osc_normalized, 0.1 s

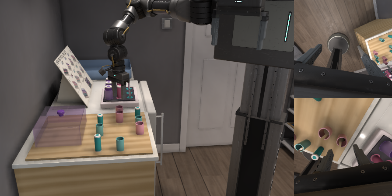R 195 -617 120, 0 0 -100, -22 -98 0, 55. L 458 -7 480, 0 0 -100, 0 -100 0, 110. Base. Camera 1235 196 622, -79 -49 -37, -53 85 0

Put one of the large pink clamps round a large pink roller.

[0.004, 0.003, -0.006, 0.000, 0.000, 0.000, 0.00, 0.000, 0.000, 0.000, 0.000, 0.000, 0.000, -1.00, 0.000, 0.000, 0.000]
